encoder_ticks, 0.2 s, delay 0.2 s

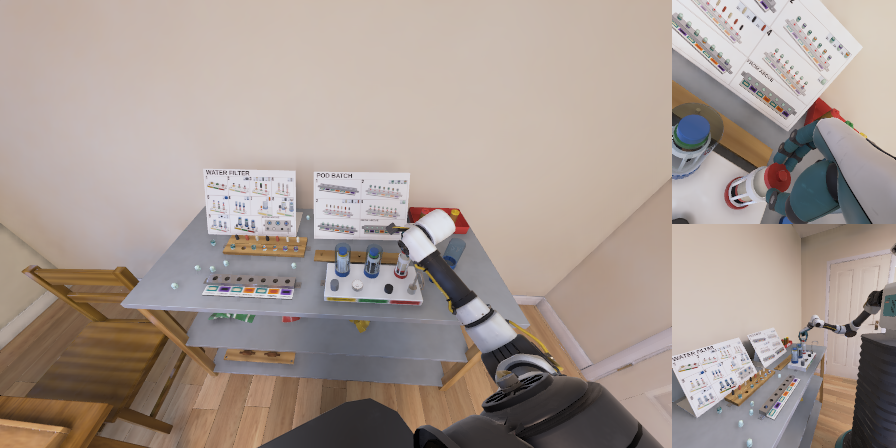R joints 7 41 106 20 -79 34, 469 -460 164, 0 -3 -100, 90 -43 2, 26, tips 15 26 124, 24 67 125, 6 67 126, -10 43 56, -22 42 51. Torso joints 461. Base. Head -22 40. Camera 70 -38 723, 71 -29 -64, -38 -93 0
2132,2510,3253,2276,1151,2440,26,15,26,124,24,67,125,6,67,126,-10,43,56,-22,42,51,461,0,0,2048,1797,2503

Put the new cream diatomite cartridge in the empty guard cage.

2126,2498,3241,2265,1167,2435,12,16,44,119,22,58,123,7,59,123,-10,43,56,-22,42,51,461,0,0,2048,1796,2503
